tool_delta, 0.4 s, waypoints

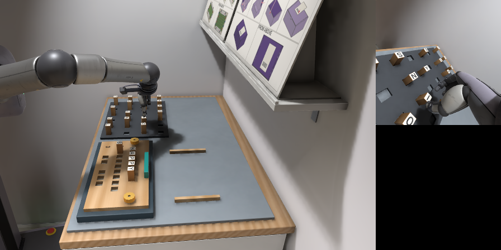R -151 473 995, 0 100 0, -25 0 97, 16, tips 13 19 105, 13 60 106, 5 36 62, -9 33 55. Base. Camera 552, 1 47 88, 100 -3 0

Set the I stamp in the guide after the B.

R500500528500500498501t500500499i500500500m500500499r500500500 B500500500
